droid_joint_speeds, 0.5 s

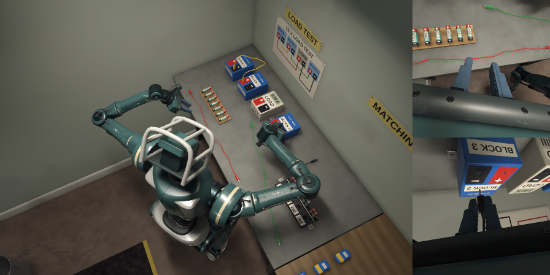R joints 98 45 -100 113 -133 72 -97, 564 -173 150, 72 -4 -69, 7 100 2, 13. L joints -34 87 53 132 -73 64 -8, 378 256 224, 43 -51 -74, -76 -65 0, 30. Torso joints 374. Base. Camera -229 -429 1471, 36 35 -87, 59 -81 -9

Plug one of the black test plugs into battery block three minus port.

[-0.05, -0.02, -0.04, -0.02, -0.05, -0.07, -0.08, 1.00, 0.00, 0.00, 0.00, 0.00, 0.00, 0.00, 0.00, 0.73, 0.000, 0.000, 0.000, 0.000]
